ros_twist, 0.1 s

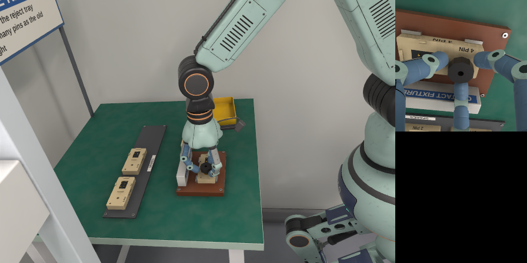R 409 71 851, 0 1 -100, 36 93 0, 34, tips 0 -25 146, 21 12 146, -22 13 146. Base. Camera 309 647 1376, 15 -80 -58, -99 -11 -10

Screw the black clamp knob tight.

twist: {linear: {x: 0.000, y: 0.000, z: 0.000}, angular: {x: 0.01, y: -0.04, z: 2.11}}
gripper: {position: 0.034}
thumb: {thumb_x: 0.000, thumb_y: 0.000, thumb_z: 0.000}
index: {index_x: 0.000, index_y: 0.000, index_z: 0.000}
middle: {middle_x: 0.000, middle_y: 0.000, middle_z: 0.000}
cmd_vel: {linear: {x: 0.000, y: 0.000}, angular: {z: 0.00}}
